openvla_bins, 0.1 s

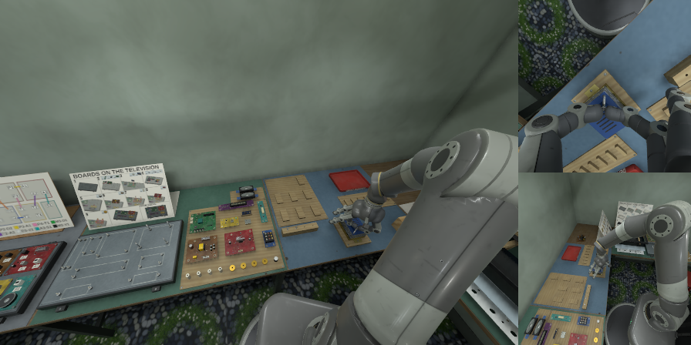R 444 250 784, 3 75 66, -83 -35 44, 2, tips 0 -15 158, 30 104 172, 0 10 160, -30 104 172. Base. Camera 824, 0 -73 -68

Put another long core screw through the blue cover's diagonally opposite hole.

128 128 128 128 128 128 0 128 128 128 128 128 128 128 128 128 128 128 128 128 128 128
